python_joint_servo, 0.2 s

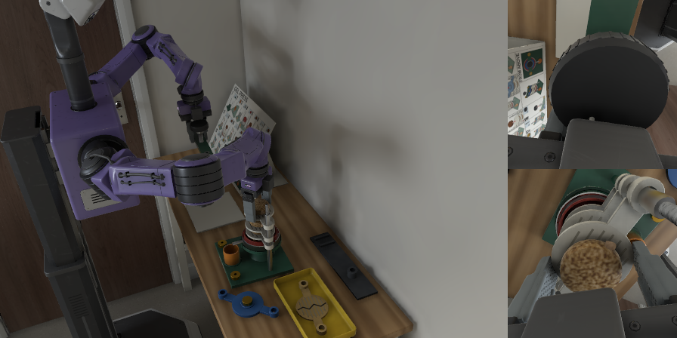R joints 118 57 54 118 -57 -86 131, 443 -226 182, 0 1 -100, -77 -64 0, 84. L joints 117 35 81 123 -36 -102 24, 356 59 301, 0 0 -100, -100 4 0, 31. Torso joints 763. Base. Camera 94 -1236 974, 27 81 -52, 93 -36 -6
right.servo_j([2.054, 0.988, 0.948, 2.059, -0.990, -1.503, 2.279])
right.gripper.move(0.084)
left.servo_j([2.050, 0.612, 1.416, 2.142, -0.625, -1.776, 0.417])
left.gripper.move(0.031)
torso.move(0.763)
base.move(0.000, 0.000, 0.000)

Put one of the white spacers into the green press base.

right.servo_j([2.011, 0.988, 0.950, 2.056, -1.039, -1.476, 2.274])
right.gripper.move(0.074)
left.servo_j([2.052, 0.614, 1.420, 2.142, -0.621, -1.776, 0.416])
left.gripper.move(0.023)
